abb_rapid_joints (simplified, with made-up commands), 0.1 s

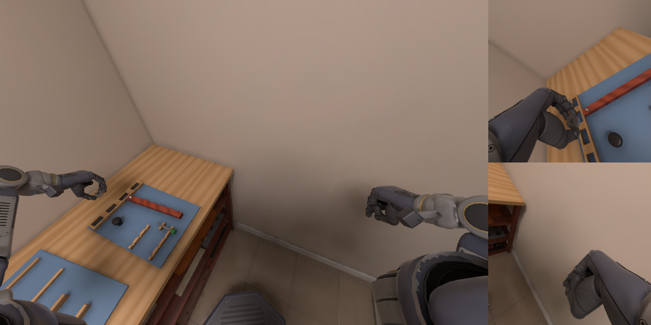R joints 107 42 -52 129 65 -105 -7, 304 -390 262, -1 0 -100, 100 1 -1, 0, tips 21 44 80, 17 48 124, 6 44 75, -10 40 66, -22 38 59. L joints 73 63 -57 59 76 -74 -48, 517 525 169, 0 0 -100, -94 35 0, 19, tips 15 -28 124, 24 -63 125, 6 -62 125, -10 -43 56, -22 -42 51. Torso joints 689. Base. Camera 116 -7 702, 69 -6 -72, -9 -100 0
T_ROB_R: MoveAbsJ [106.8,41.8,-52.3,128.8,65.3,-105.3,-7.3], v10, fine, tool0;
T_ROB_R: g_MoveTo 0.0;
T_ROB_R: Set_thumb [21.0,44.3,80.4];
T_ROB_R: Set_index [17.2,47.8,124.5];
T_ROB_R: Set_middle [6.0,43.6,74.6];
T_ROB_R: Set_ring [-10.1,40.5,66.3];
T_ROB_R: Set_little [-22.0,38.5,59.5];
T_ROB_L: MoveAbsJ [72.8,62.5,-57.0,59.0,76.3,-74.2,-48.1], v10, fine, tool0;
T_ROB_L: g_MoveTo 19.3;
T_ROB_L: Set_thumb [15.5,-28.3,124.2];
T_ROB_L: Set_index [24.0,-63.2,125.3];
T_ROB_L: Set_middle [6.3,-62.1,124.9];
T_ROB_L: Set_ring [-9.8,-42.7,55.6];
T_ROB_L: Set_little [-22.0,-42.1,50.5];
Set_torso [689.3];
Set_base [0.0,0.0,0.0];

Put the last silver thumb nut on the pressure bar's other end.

T_ROB_R: Set_thumb [21.0,43.8,80.5];
T_ROB_R: Set_index [16.9,47.5,124.8];
T_ROB_R: Set_middle [5.8,43.9,73.8];
T_ROB_R: Set_ring [-10.2,39.9,66.8];
T_ROB_R: Set_little [-22.0,38.5,59.4];
T_ROB_L: MoveAbsJ [72.8,62.6,-56.9,58.9,76.4,-74.2,-48.1], v600, fine, tool0;
T_ROB_L: g_MoveTo 4.5;
T_ROB_L: Set_thumb [17.4,-41.8,120.7];
T_ROB_L: Set_index [22.2,-53.8,122.4];
T_ROB_L: Set_middle [6.2,-58.4,123.6];
T_ROB_L: Set_ring [-10.7,-42.4,56.0];
T_ROB_L: Set_little [-21.4,-41.3,51.2];
Set_base [-36.4,14.1,5.6];
